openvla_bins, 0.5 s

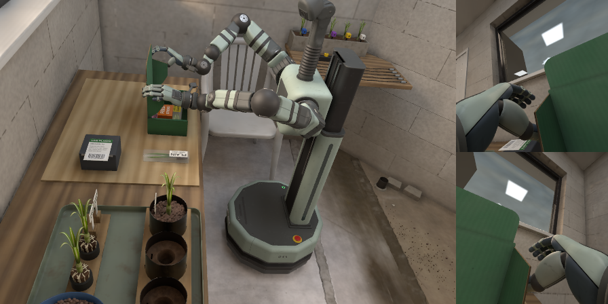R -304 -383 1544, -91 40 -9, -38 -91 -18, 56, tips 12 5 105, 17 74 106, 3 73 105, -10 74 102. L -282 -208 1334, -94 9 32, 33 33 89, 56, tips 12 -5 104, 18 -74 106, 4 -74 105, -10 -74 102. Base. Camera 903, 13 -77 -62

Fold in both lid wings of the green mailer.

126 137 120 144 87 77 178 129 128 128 128 128 128 128 128 128 128 128 128 125 124 136 113 190 157 178 128 128 128 128 128 128 128 128 128 128 128 128 128 128 128
